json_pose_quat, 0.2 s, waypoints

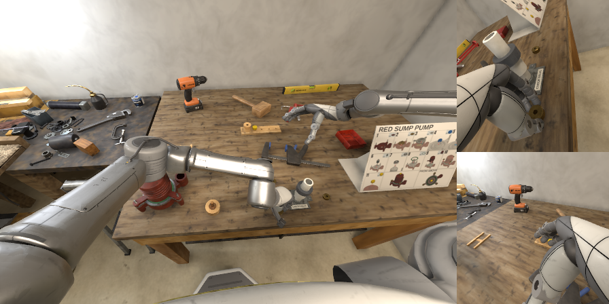R 577 -333 264, -10 61 -79, 98 17 1, 104, tips 8 -18 128, 25 121 130, 6 121 130, -12 122 126. L 361 -251 38, -7 -4 -100, -45 89 0, 20, tips 15 -31 134, 26 -68 135, 6 -67 135, -11 -44 64. Base. Camera 133 -15 689, 65 -9 -76, -14 -99 0
{"right": {"position": [0.577, -0.333, 0.264], "rotation": [0.247, -0.606, -0.726, -0.214], "gripper": 0.104, "thumb": [0.008, -0.018, 0.128], "index": [0.025, 0.121, 0.130], "middle": [0.006, 0.121, 0.130], "ring": [-0.012, 0.122, 0.126]}, "left": {"position": [0.361, -0.251, 0.038], "rotation": [0.041, 0.229, -0.973, 0.011], "gripper": 0.020, "thumb": [0.015, -0.031, 0.134], "index": [0.026, -0.068, 0.135], "middle": [0.006, -0.067, 0.135], "ring": [-0.011, -0.044, 0.064]}, "base": [0.000, 0.000, 0.000]}

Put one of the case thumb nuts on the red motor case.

{"right": {"position": [0.577, -0.332, 0.264], "thumb": [0.007, -0.019, 0.128], "middle": [0.007, 0.121, 0.130]}, "left": {"position": [0.361, -0.251, 0.046], "gripper": 0.005, "thumb": [0.016, -0.048, 0.129], "index": [0.024, -0.059, 0.133], "middle": [0.006, -0.061, 0.132], "ring": [-0.011, -0.045, 0.061]}}
